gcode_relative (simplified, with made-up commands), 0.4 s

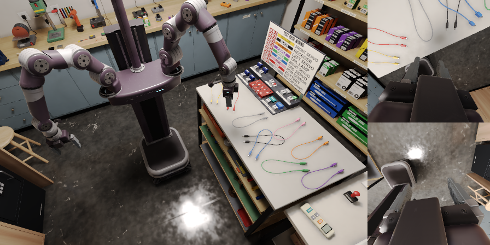R 239 -499 120, 0 0 -100, 0 -100 0, 94. L 384 389 210, 7 12 -99, 79 -61 -2, 46. Base. Camera 1008 -71 978, -60 18 -78, 38 92 -8

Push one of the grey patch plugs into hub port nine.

T1 G91 G1 X0.1 Y0.4 Z0.2
T2 G91 G1 X15.4 Y85.9 Z-4.3 A1.0 B-1.9 C13.1 S46.1
